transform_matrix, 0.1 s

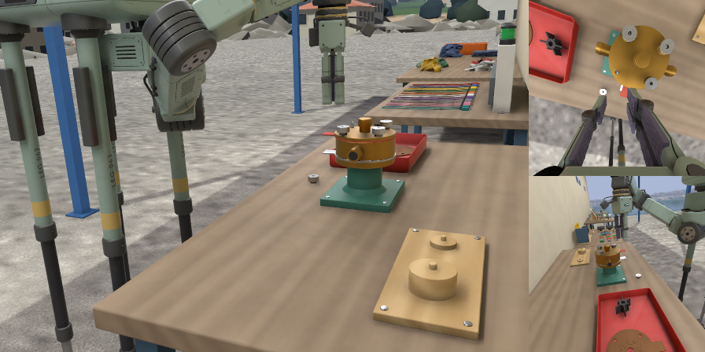R 588 38 212, 1 0 -100, 29 -96 1, 33. Base. Camera 900 -967 350, -41 86 -29, 91 42 -5
matrix: 0.957 0.289 0.011 0.588 0.289 -0.957 -0.004 0.038 0.009 0.007 -1.000 0.212; gripper: 0.033
base: 0.000 0.000 0.000

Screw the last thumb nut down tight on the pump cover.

matrix: 0.821 0.571 -0.001 0.552 0.571 -0.821 0.000 0.059 -0.001 0.000 -1.000 0.176
